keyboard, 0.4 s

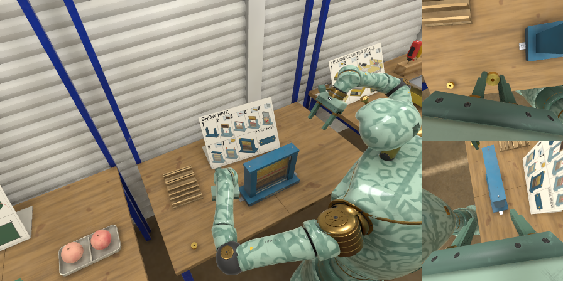R 387 773 865, -47 85 -23, -43 0 90, 74. L -34 999 630, -7 99 13, 100 6 7, 25. Base. Camera 1139, -7 70 71, 100 9 0

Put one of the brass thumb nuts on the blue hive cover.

L> d41 r67 w39 i6 q21 j1 x24
